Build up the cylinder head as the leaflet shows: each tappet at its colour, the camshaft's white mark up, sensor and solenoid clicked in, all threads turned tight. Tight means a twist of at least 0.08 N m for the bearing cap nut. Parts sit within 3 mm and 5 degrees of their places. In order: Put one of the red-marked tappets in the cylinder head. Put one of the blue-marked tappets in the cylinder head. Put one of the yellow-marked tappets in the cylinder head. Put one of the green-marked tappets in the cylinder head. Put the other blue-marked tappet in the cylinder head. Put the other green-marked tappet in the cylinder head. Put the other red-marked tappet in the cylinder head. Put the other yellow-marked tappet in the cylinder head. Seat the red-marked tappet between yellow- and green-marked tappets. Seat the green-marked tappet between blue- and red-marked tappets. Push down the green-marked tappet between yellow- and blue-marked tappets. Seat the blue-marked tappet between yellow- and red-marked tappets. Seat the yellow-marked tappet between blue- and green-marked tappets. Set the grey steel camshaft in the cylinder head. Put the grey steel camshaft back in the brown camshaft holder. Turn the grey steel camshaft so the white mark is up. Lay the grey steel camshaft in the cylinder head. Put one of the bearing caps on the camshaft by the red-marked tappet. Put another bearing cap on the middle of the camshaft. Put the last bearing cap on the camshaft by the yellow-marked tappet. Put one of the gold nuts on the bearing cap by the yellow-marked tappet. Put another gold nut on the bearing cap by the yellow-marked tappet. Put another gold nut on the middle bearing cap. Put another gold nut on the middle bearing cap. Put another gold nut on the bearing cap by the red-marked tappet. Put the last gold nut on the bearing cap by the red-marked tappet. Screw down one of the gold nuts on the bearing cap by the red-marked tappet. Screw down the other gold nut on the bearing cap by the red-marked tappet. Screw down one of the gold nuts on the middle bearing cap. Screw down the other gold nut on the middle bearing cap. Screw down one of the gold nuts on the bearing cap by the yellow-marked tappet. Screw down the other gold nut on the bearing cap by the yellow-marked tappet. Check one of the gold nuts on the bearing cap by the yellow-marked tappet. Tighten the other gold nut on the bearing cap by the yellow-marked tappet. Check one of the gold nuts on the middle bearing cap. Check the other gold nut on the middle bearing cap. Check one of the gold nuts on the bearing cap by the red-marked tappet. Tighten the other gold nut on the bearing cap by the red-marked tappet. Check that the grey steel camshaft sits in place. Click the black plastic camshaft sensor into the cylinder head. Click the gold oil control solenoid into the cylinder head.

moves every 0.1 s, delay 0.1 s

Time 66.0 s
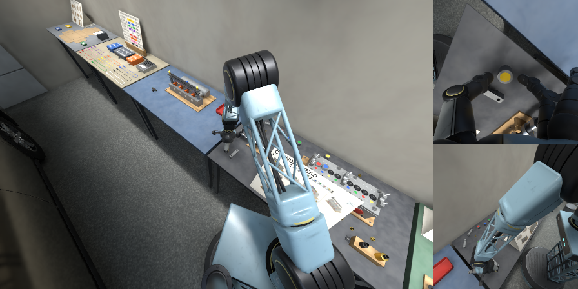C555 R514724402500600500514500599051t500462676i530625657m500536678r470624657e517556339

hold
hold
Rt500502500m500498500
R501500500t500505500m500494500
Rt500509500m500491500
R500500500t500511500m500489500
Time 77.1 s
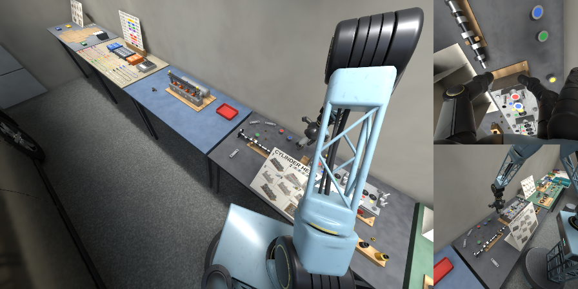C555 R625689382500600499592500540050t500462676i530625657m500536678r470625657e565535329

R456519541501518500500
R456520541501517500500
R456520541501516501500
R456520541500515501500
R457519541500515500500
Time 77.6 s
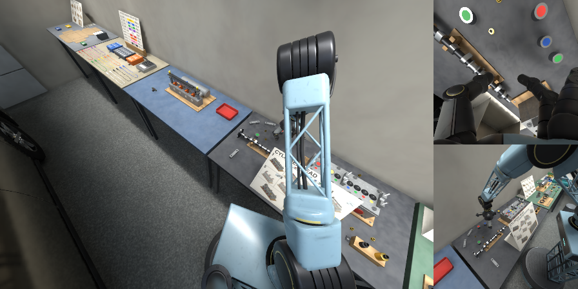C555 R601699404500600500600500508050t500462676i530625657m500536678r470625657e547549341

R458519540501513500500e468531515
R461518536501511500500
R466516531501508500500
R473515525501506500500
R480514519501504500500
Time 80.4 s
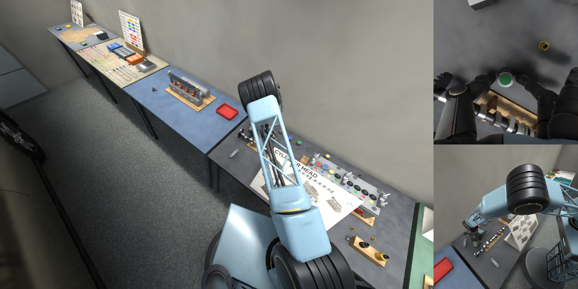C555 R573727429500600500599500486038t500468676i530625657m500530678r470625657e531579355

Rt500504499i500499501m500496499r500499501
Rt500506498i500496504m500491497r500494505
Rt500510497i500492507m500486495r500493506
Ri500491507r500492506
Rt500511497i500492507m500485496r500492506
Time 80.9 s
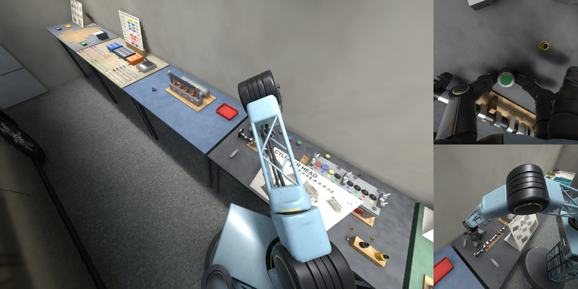C555 R573727429500600500599500486029t500473676i530620661m500525678r470619662e531579355

Ri500492506m500485495r500492506
Rt500510497i500492505r500492505
Ri500492505r500492505
R501498500i500493504r500492505
R502491499i500493504r500492505
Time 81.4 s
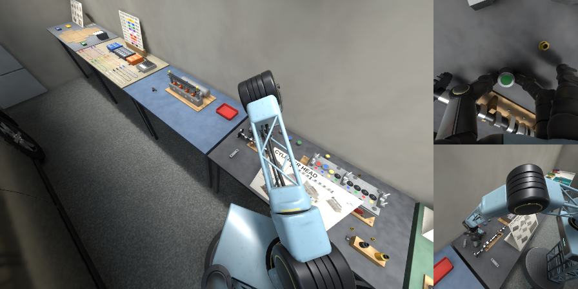C555 R573727429500600500599500486029t500473676i530607670m500525678r470607670e531579355

R504483496i500493504r500492505
R510475490500499500500e499479491
R518470483500497500500
R528468475500494500500
R537470467500492500500
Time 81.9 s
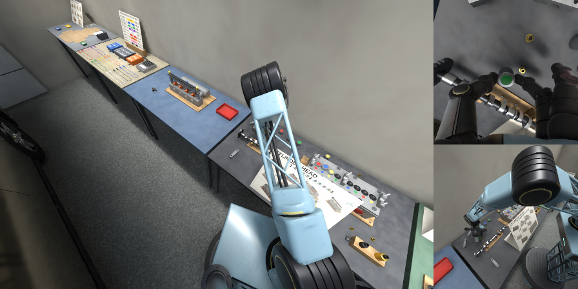C555 R579716424500600500599500490029t500473676i530599675m500525678r470598675e532570352

R542473462500490500500
R543476460499489500500
R543477460499488500500
R543478459499486500500e528473482
R544478459499486500500
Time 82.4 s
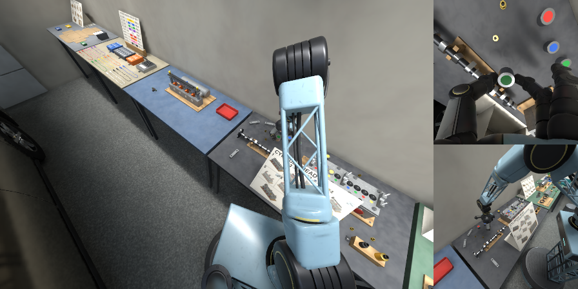C555 R601702403500600501599500510029t500473676i530599675m500525678r470598676e547551342

R544478459499486499500
R545478460499485499500
R544478460499484500500
R544479460499484500500
R544481459499485500500
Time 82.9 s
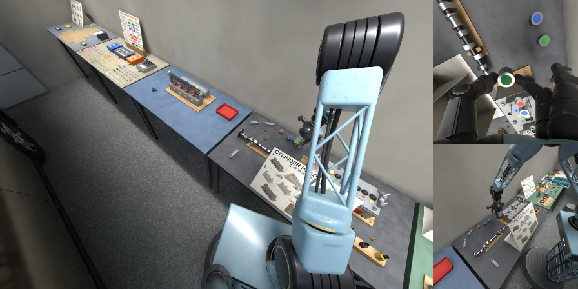C555 R625690381500600501592500539029t500473676i530599675m500525678r470598676e564536330

R545482459499485500500
R545484458499486500500e528487478
R545487458500486500500e528490479
R545491458500487500500
R546498459499488500500
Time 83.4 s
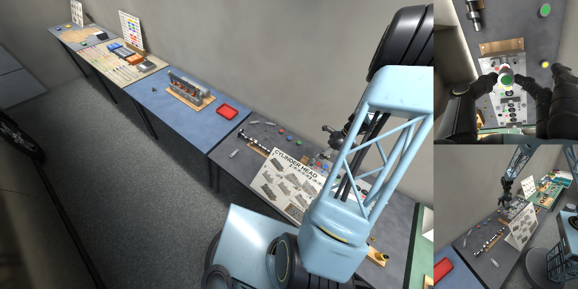C555 R650681359500600501578500563029t500473676i530599675m500525678r470598676e581528317

R545506460499490499500
R537518466499493499500
R527526474500495500500
R518529484500497500500
R510528491
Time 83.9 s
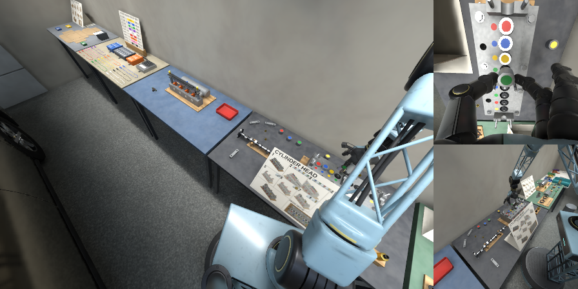C555 R669690341499600500568500574029t500473676i530599675m500525678r470598676e599530312

R504522496
R500515499
R500507499
hold
hold
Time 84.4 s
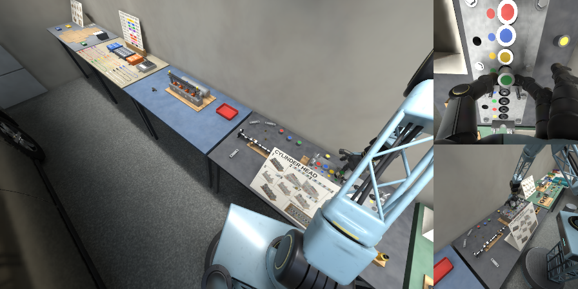C555 R671698339500600500567500574029t500473676i530599675m500525678r470598676e606536314

R500499500500499500500
R500500500
hold
hold
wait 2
R501502498504500504500
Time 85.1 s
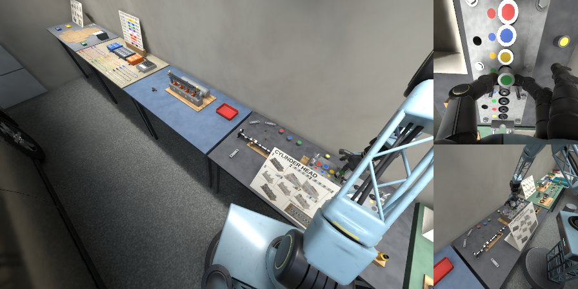C555 R671698339500600500567500574029t500473676i530599675m500525678r470598676e606536314

R501504497507500508500
R503504496506500506500
R501504499
R498504501
R500505501
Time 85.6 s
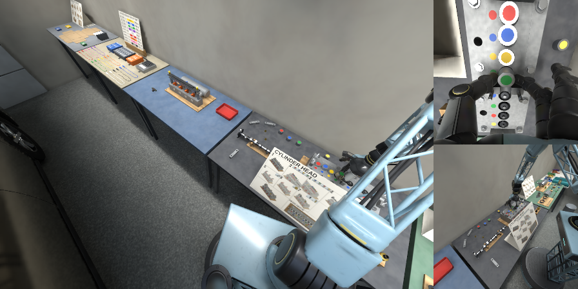C555 R671701339492599507567500575029t500473676i530599675m500525678r470598676e615536308

R502504500
R500503500
R500502499499500499500
R501502498498500497500
R500503500496500495500
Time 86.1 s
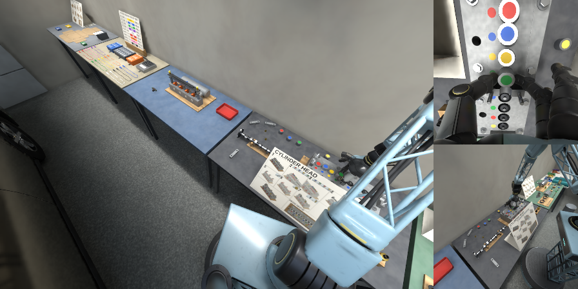C555 R671702339493600506567500575029t500473676i530599675m500525678r470598676e615538309

R498504502495500494500
R498505502496500496500
R498505501
R499505501500500499500
hold
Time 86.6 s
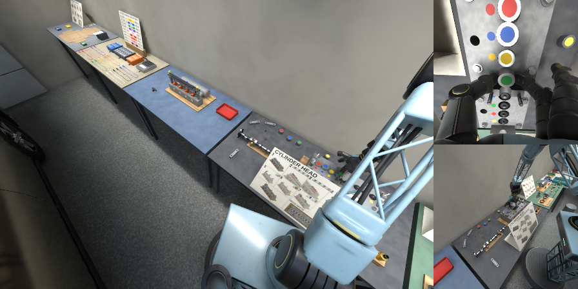C555 R671703339499600500567501575029t500474675i530599675m500526678r470598676e609538315

hold
hold
hold
hold
R499502500
R499498500
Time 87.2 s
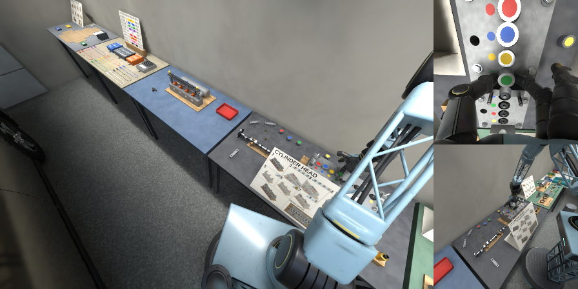C555 R671703339500600500567500575029t500474675i530599675m500525678r470598676e609538315

R499495500
R500493500
R500495500
R500498500
hold
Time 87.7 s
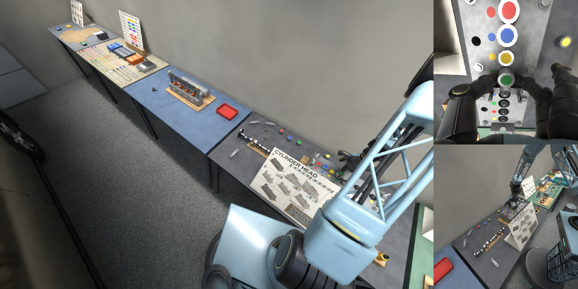C555 R671701339500600500567500574029t500473676i530599675m500525678r470598676e608537314

hold
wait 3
R501500499504500504500
R502500498507500508500e524500480
R504499497505500506500
R501500499502500503500
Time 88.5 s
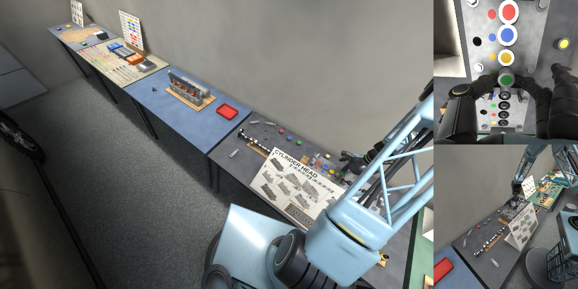C555 R671700339493600506567500574029t500473676i530599675m500525678r470598676e612537310

R498501502
R500503499
R502504499
R500504500
R501503499499500498500
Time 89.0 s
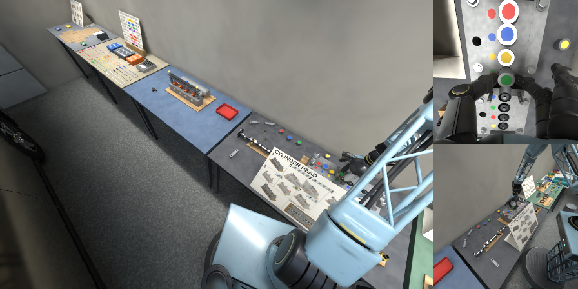C555 R671702339492599507567500574029t500473676i530599675m500525678r470598676e615537309

R502502498498500497500
R499502500496500495500
R497503502495500494500
R497504502496500496500
R498505502
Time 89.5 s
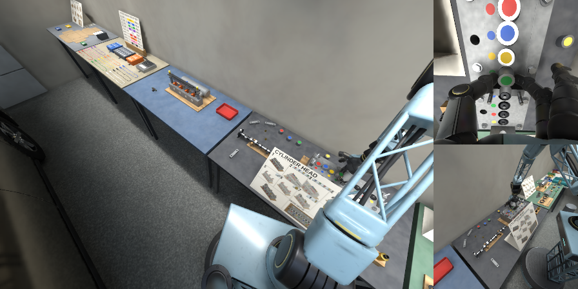C555 R671702339499600501567500575029t500474675i530599675m500525678r470598676e610538314

hold
hold
hold
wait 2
R499501500
R499498500
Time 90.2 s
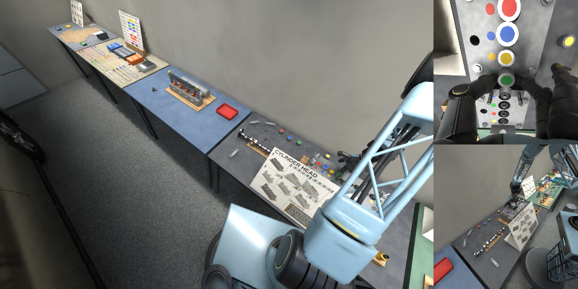C555 R671702339499600500567501574028t500474675i530599675m500525678r470598676e609539316

R499495500
R499492500
hold
R500498501
hold
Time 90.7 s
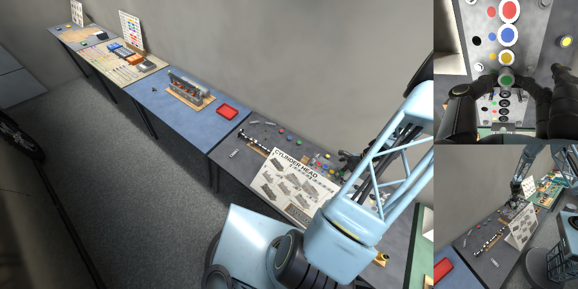C555 R671700339500600500567500574029t500473676i530599675m500525678r470598676e607537314

hold
hold
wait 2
R500500499502500501500
R501501498504500502500
R501502498504500502500
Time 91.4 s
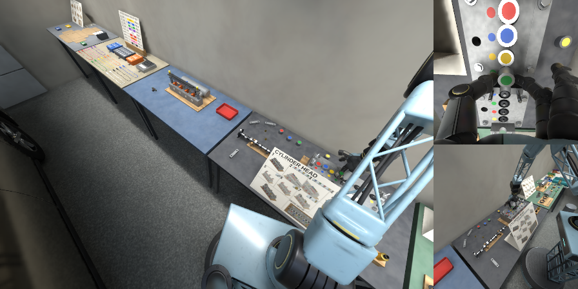C555 R671700339499600501567500574029t500473676i530599675m500525678r470598676e608537313

R501503499
R500504500
R500504500
R501502499499500499500
R501501499497500497500
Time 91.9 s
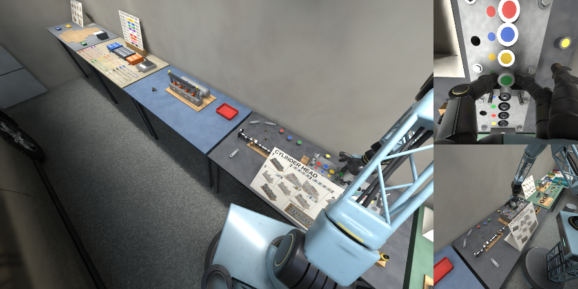C555 R671702339497600504567499574029t500473676i530599675m500525678r470598676e612537311

R499503501495500495500
R498503502495500494500
R498504502497500495500
R498505501
hold
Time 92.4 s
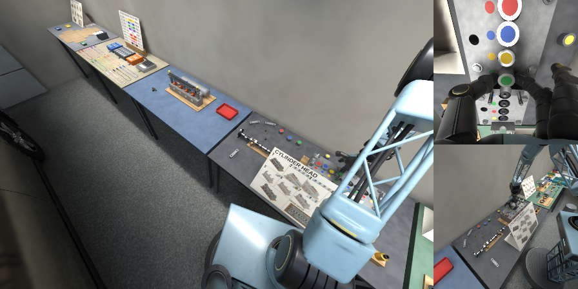C555 R671702339505600498567499575029t500474675i530599675m500525678r470598676e605538318

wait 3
Rt500508498i500498500
hold
Ri500498501
Ri500497501
hold
R499502501
R499499501
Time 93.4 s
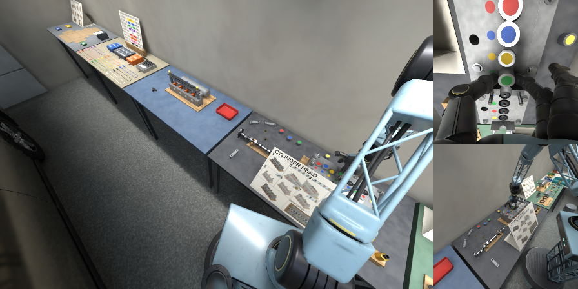C555 R671702339505600497566499575028t500474675i530594676m500526678r470598676e604538318

R499495501m500483494
R500493500
R500495499
hold
hold
